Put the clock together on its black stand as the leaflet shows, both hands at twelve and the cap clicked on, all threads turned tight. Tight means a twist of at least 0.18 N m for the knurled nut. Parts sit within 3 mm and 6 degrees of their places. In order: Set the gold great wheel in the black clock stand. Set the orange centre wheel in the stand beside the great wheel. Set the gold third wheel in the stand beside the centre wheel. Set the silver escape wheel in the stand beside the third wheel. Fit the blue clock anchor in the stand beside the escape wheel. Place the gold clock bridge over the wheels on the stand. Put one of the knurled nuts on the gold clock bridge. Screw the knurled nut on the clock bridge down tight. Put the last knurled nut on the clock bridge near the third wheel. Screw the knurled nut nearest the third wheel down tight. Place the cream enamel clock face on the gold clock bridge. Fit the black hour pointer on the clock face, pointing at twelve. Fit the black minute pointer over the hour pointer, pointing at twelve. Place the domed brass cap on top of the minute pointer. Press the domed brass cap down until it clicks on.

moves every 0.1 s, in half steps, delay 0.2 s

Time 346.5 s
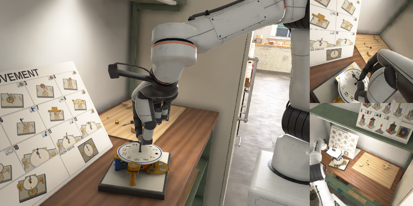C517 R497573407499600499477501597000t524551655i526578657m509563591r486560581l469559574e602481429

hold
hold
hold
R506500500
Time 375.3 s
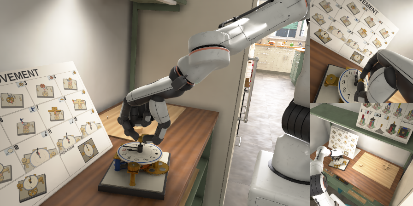C517 R496574407496600504412495547002t524549654i526581656m509563592r486559582l469559574e622475441

hold
R502504501502502501500
R502510501
R504514499
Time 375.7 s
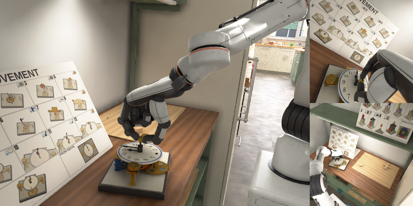C517 R496574407496600504412495547002t524549654i526581656m509563592r486559582l469559574e622475441

R504508501
hold
R504500501t501504499m500500499r500501499
hold
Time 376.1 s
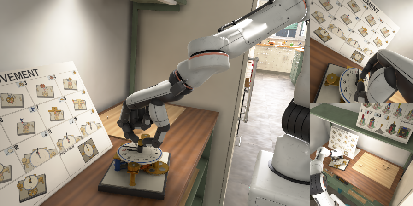C517 R496576407496600505412494547002t524549654i526581656m509563592r486559582l469559574e621475441

Rt501503499i500498499r500501500
Rt500501500i500499500m500500501r500500501
Rt500499500i500501500m500500501r500499500
Rt500498500
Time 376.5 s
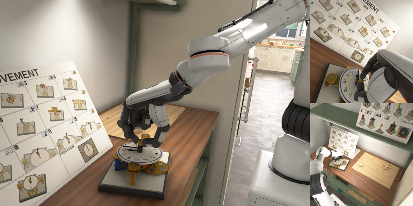C517 R496576407496600505412494547002t524549654i526582656m509563591r486560581l469559574e621475441

Rt500498499i500502499
Rt500497500i500502500
Rt500497500i500504500m500500501r500500501l500500501
Ri499504500m500499506r500499506l501497504
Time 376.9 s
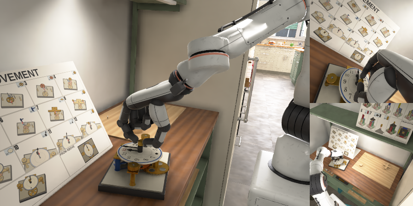C517 R496576407496600505412494547005t524547654i526583656m509563592r486559581l469559574e621475441

Rm500500508r500499505l501497505
Rm500500508l501497505
Ri500501500m500499507r500500503l501498504
Rl501500502
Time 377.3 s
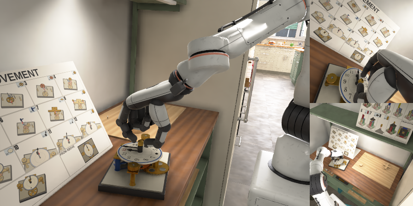C517 R496576407496600505412494547009t524545654i525588656m509562598r486558586l469556578e621475441

Rm499500503r500500503l501500503
Rr500500503
Rr500500503l500500502
R504498501m500500501r500500503l500501502
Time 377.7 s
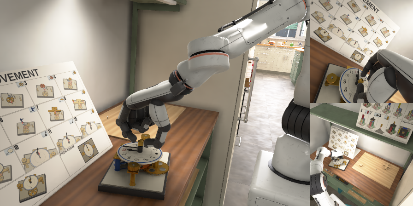C517 R496576407496600505412494547010t524544654i525589656m509562604r486558590l470555582e621475441

R506492502497500501500r500499502
R506484502497500503500
R506480502497500503500
R506482500
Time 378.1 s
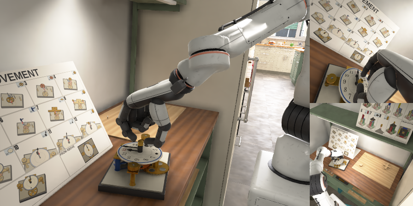C517 R496575407496600504412494547010t524544654i525589656m509562605r486557593l470555584e621475441

R506490500
R504496501
hold
Rt500502500i500498500
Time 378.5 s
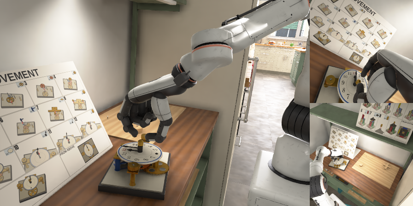C517 R496572407495600503412494547010t524544654i525589656m509562605r486557593l470555585e623475442

Rt500505500i500495500
hold
Ri500495500
Rt500502501i501495500
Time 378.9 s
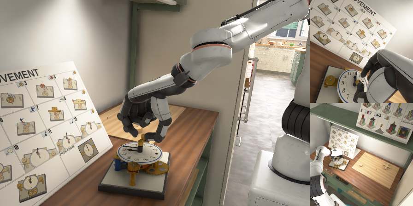C517 R496572407495600503412494547007t524546654i525587657m509562605r486557593l470555585e623475442

Ri501495500
Rt500503500i501495500
Rt500504500i500495500
Rt500504500i500495500
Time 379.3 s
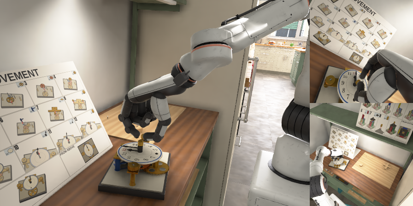C517 R496572407495600503412494547000t524550655i526581657m509562605r486557593l470555585e623475442

Rt500504500i500495500
Rt500504500
R504504501t500504500
R504508501t500500499
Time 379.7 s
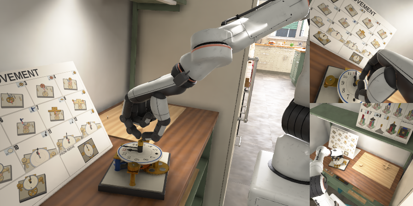C517 R496572407495600503412494547000t524555655i526576657m509561605r486557593l470555585e623475442

R504510501t501504497i502494497m500500499r500500499l500500499
R504510501t501505497i502493496m500499495r500500496l501500496
R504512501r500500496l501501496
R506512500t500501500i500498500m500500495r500500496l501501496
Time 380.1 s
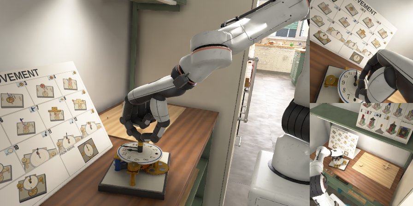C517 R496573407494600503412494547000t525557654i527574656m509561605r486557593l470555584e623475442

R506514500t501506497i501494497m500500495r500500496l501501496
R506516502t502512495i502488494r500500496l500501497
Rt502515493i502486492m500500496r500501496l500501497
Ri499487493m500500496r500501496l500501497
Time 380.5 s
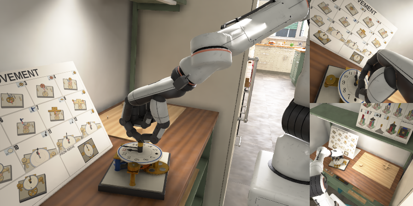C517 R496574407494600503412494547000t525557653i528573655m509561597r486557587l470557578e623475442

R504514499i497489494m500500496r499501496l500501497
Ri501487493m500501497r499501497l500501497
Rm500501497r499502498
R505512504t503511495i502488494m500502498r500502498l500501498
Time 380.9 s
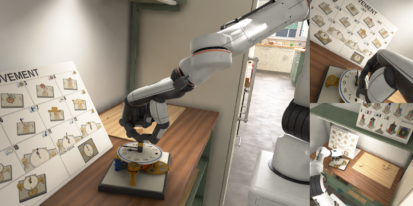C517 R496574407494600503412493547000t523559652i527572655m509561592r486558582l469558574e622475442

R505502504t503509497i501491496m500502498r500502498
R508492503t503507498i501492497
R506490502t502503499i500498498m500500503r500500502l501499502
R504490501t501494501i499508500m500496506r500498505l501498505
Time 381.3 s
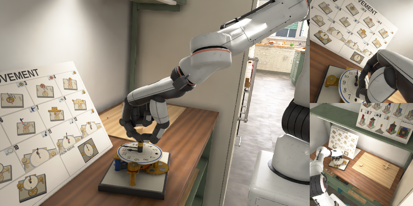C517 R496574407495600503412494547000t523558653i527573656m509564589r486560580l469559572e622475442

Rt501487503i498514500m500500510r500497511l502496509
Ri498514501m500500507r500498507l501498509
R504502501t500492500m500500505l500499506
R504504501m500500503r500500503
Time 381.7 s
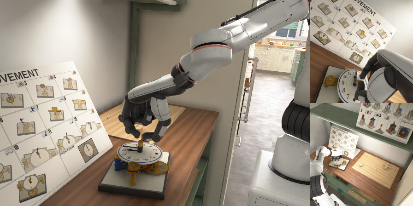C517 R496572407495600503412494547002t524549655i526583656m509562598r486557588l470556579e623475442

R504508501m500500503l500500502
R504512501m500500503r500500503
R504514501m500500503r500500502
R504512501m500500503
